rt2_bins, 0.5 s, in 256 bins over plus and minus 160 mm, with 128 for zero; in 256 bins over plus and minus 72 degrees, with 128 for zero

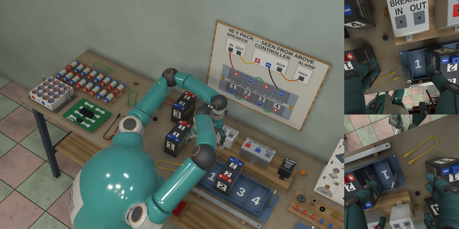R 374 141 187, 1 -1 -100, -51 86 -1, 103, tips 0 -60 145, 12 59 147, -12 59 147. L 467 200 189, 0 1 -100, 52 -86 0, 103, tips 0 60 145, 12 -59 147, -12 -59 147. Base. Camera -49 -909 1603, 18 66 -73, 98 -21 5

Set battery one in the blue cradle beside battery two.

0 122 135 128 128 129 127 47 128 128 128 128 128 128 128 128 128 123 134 129 128 128 126 46 128 128 128 128 128 128 128 128 128 128 128 128
